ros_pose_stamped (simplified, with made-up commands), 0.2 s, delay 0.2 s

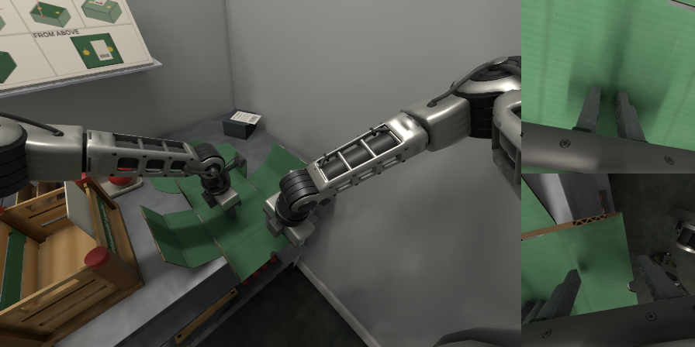R 357 -115 26, 15 7 -99, -88 -44 -16, 75. L 465 7 16, 6 -12 -99, -89 -46 0, 20. Base. Head -11 45. Camera 119 -16 498, 70 -14 -70, -20 -98 0
right_pose: {position: {x: 0.3570, y: -0.1145, z: 0.0261}, orientation: {x: -0.849, y: 0.523, z: -0.043, w: 0.069}}
right_gripper: {position: 0.0746}
left_pose: {position: {x: 0.4655, y: 0.0067, z: 0.0161}, orientation: {x: 0.852, y: -0.520, z: 0.059, w: 0.037}}
left_gripper: {position: 0.0204}
base: {forward: 0.0000, left: 0.0000, turn_left: 0.000}
head: {pan: -0.200, tilt: 0.779}

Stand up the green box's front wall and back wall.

right_pose: {position: {x: 0.3688, y: -0.1095, z: 0.0116}, orientation: {x: -0.845, y: 0.524, z: -0.055, w: 0.090}}
left_pose: {position: {x: 0.4655, y: 0.0069, z: 0.0108}, orientation: {x: 0.851, y: -0.521, z: 0.058, w: 0.038}}
